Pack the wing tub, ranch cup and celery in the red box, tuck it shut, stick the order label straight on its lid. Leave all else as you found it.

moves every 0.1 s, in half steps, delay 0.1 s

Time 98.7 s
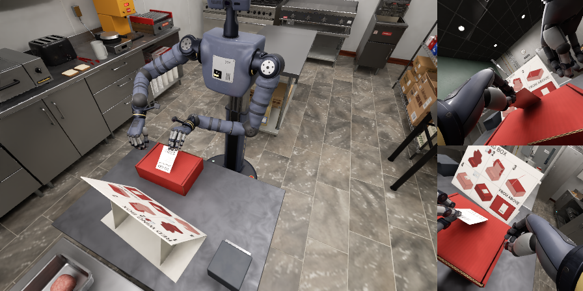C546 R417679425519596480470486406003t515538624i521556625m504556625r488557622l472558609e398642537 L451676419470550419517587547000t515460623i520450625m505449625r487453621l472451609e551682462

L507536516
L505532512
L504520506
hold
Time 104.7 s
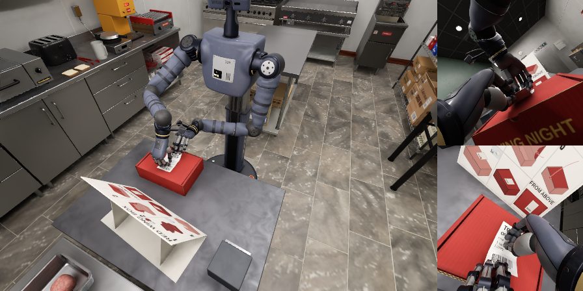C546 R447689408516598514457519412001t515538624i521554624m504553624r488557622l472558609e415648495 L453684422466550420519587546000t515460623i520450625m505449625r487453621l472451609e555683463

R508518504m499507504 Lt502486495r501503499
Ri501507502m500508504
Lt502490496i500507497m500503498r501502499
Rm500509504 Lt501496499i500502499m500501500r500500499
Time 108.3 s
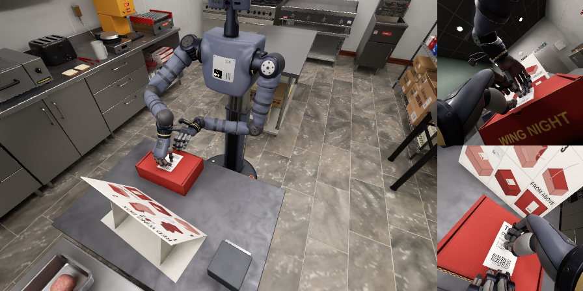C546 R448688408515598514457519412003t515538624i521556625m504556625r488557622l472558609e415648494 L455684427466550420519587546016t515469624i521438625m504438625r488437622l473435609e557683464

hold
hold
R492518498500500494500 L509500516
R484512495499502490500m500513505 L522496531
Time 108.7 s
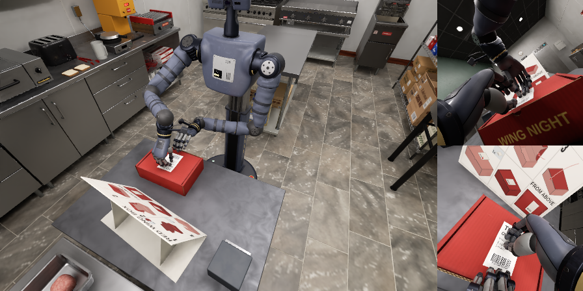C546 R448688408515598514457519412003t515538624i521556625m504556625r488557622l472558609e415648494 L455684426466550420519587546016t515469624i521438625m504438625r488437622l473435609e557683464

R477510487500502492500i500508503 L545492520
R473510481498502494500m499513505 L568490492
R479512483 L580488466
R488514495i500505501 L586488451e586490463
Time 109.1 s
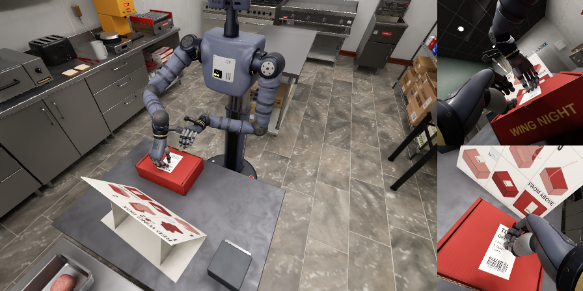C546 R445688406520597512458520412005t515538624i521559627m504557626r488557622l472558609e414647495 L465682430466550420519587546016t515469624i521438625m504438625r488437622l473435609e566684466

R501514516 L585488447e588482459
R510514536i500504501m499511505 L585488445e588476463
R517518549502500498500i500500499m499508504 L583488448e588470467
R521520555i500494498m499505503 L582488454e584464468
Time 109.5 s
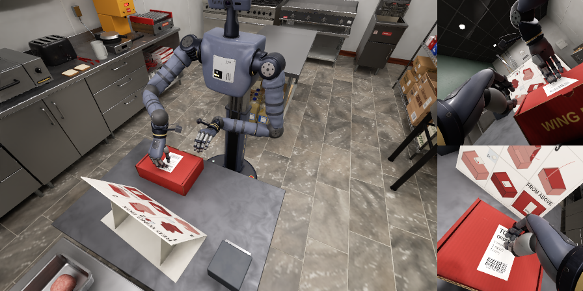C546 R446687407520597511457519412010t515538624i521563628m504562627r488557622l472558609e413648497 L484680419466550420519587546016t515469624i521438625m504438625r488437622l473435609e585681458

R523520555i500494498m500503502 L572488460
R523520553m500503502 L554492467
R523520553m500502502 L529496480
R527520549506500500500m500501502 L508498492
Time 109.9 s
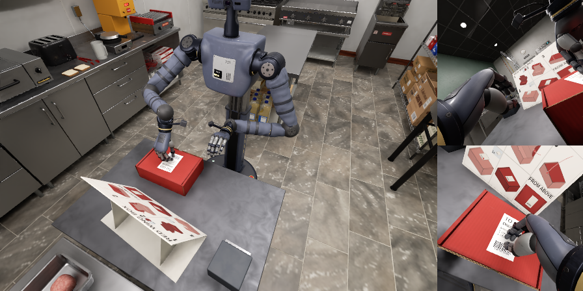C546 R450688417520597511457519412006t515538624i521557626m504561627r488557622l472558609e411650503 L499677411466550420519587546016t515469624i521438625m504438625r488437622l473435609e601673452

R533516526508498506500
R542516502511496511500m500503503
R535514478509496512500m500504503 L500502498
R520512465507496510500
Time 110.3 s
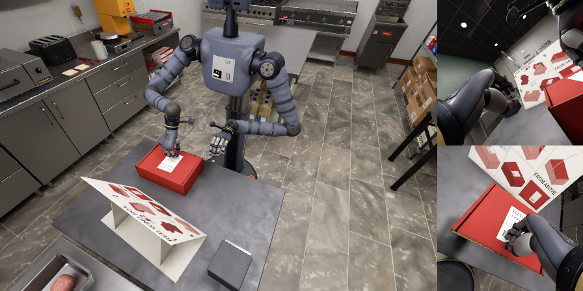C546 R456689422515598515457520412003t515538624i521555625m504555625r488557622l472558609e414652502 L500677410466550420519587546016t515469624i521438625m504438625r488437622l473435609e602673452

R498510458m499507503e514488465
R484508457m499509504e507486474
R476508455i500506502m499510504
R474508453m499511504
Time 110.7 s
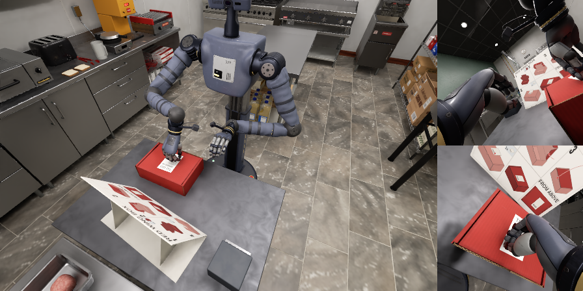C546 R457689414510598518458520412000t515538624i521552624m504552625r488557622l472558609e417650493 L500677410466550420519587546016t515469624i521438625m504438625r488437622l473435609e602673452

R476508453i501507502
R476506453i501508503m499512504
R476504455i501508503
R474498463500500498500i501508503m500511504
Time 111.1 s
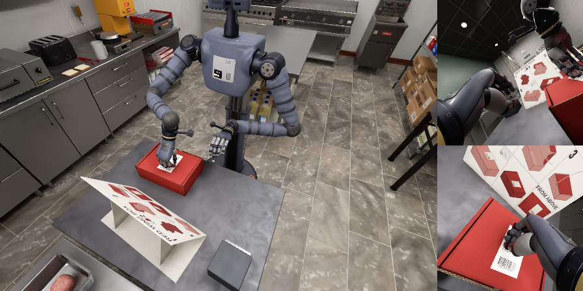C546 R452689404510598518458521412001t515538624i521553624m504554625r488557622l472558609e419647488 L500677410466550420519587546016t515469624i521438625m504438625r488437622l473435609e602673452

R475484479498502496500
R478470495496502494500
R486474503i500498499m500499500
R496488504i499495498m500493497
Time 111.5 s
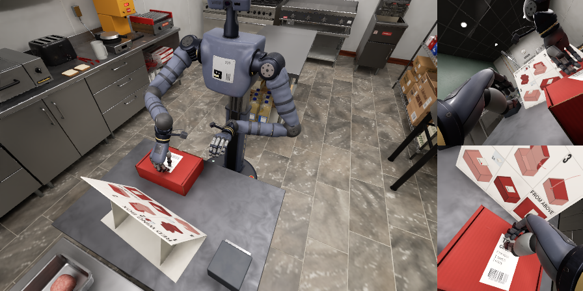C546 R448685399513598517457521412010t515538624i522561627m504565629r488557622l472558609e419645486 L500677409466550420519587546016t515469624i521438625m504438625r488437622l473435609e602673452

Rm500492497
Rm500494498
Rm500497499
hold
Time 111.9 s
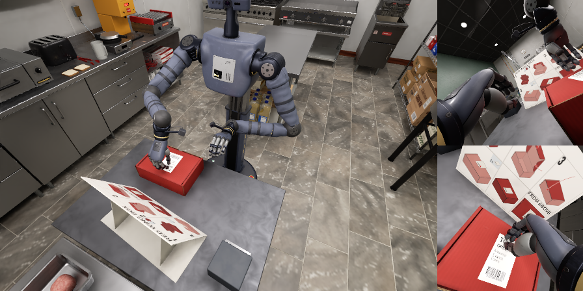C546 R447683400513598516458520412004t515538624i521556625m504557626r488557622l472558609e418644487 L500677410466550420519587546016t515469624i521438625m504438625r488437622l473435609e602673452

L500500504
hold
L500500504
hold
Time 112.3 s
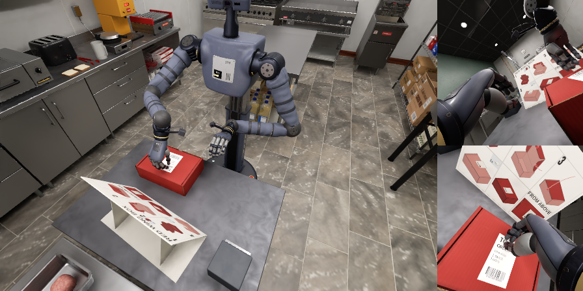C546 R447683400513598516458520412004t515538624i521556625m504556625r488557622l472558609e418644487 L500677410466550420519587546016t515469624i521438625m504438625r488437622l473435609e602673452

L500500500
hold
R498490502t500493500i500506500m500507500r500507500l500507500 L506498498t500508500i500492500m500492500r500492500l500492500
R494470504498500500500t500485500i500515500m500515500r500509500l500515500 L518494493t500516500i500484500m500484500r500489500l500487500
R481456517494500500500t500478500i500521500m500518500r500521500l500520501 L531490486t500521500i500479500m500479500r500483500l499480500
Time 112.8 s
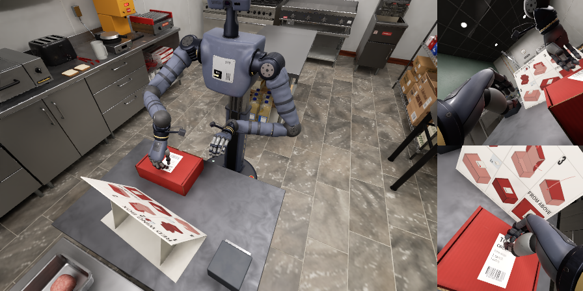C546 R447683400513598516458521412006t515536624i521557625m504557625r488558622l472560609e418644487 L500677410466550420519587546019t515470624i521436625m504436625r488435622l473433609e603673452

R456462540486498499500t500478500i500522500m500518500l500521500e449494559 L537488484t500515500r500487500l500485500
R435474560478496499500m500515500r500513500e433500596 L537486482i500493500r500489500
R423484568474496499500r500510500l500508499 L533486484
R420490570474496499500 L525490489
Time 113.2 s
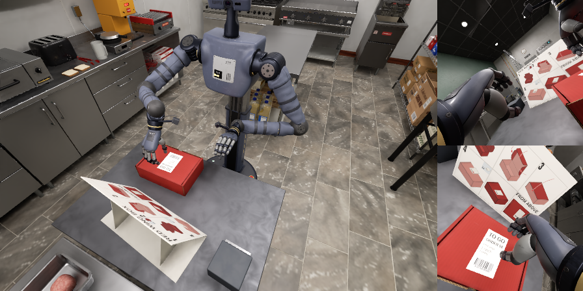C546 R439675407513599506459511410054t515512625i521582626m504579625r488578622l472584609e409643498 L508675406466550420519587546059t515490624i521416625m504416625r488418622l472413609e610667450

R421492568474496499500 L516494493
R423492568474496499500 L506500498
R423492568474496499500
R421492568474496499500
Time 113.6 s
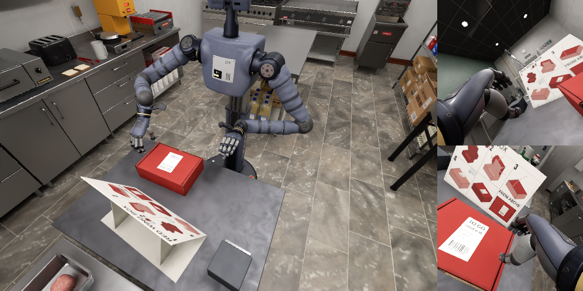C546 R422673421513598487462493408060t515509625i521584625m504584625r488585622l472587609e399642526 L512673405466550420519587546060t515491624i521416625m504416625r488415622l472413609e614664448

R421492568474496499500
R427494564474496499500
R441494553478498499500
R458496536486498499500
